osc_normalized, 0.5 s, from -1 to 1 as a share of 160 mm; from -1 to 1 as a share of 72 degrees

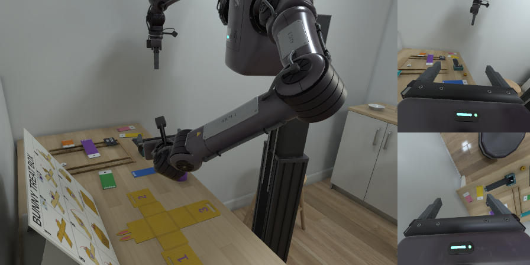R 364 -494 1144, 0 0 -100, 0 100 0, 110. L 366 115 1030, 9 -99 -7, -99 -9 10, 110. Base. Camera 395 939 1379, -16 -91 -38, -99 16 5

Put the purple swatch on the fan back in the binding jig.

[-0.002, 0.004, 0.002, 0.000, 0.000, 0.000, -1.00, -0.002, 0.004, 0.000, 0.000, 0.000, 0.000, -1.00, 0.238, 0.444, -0.224]
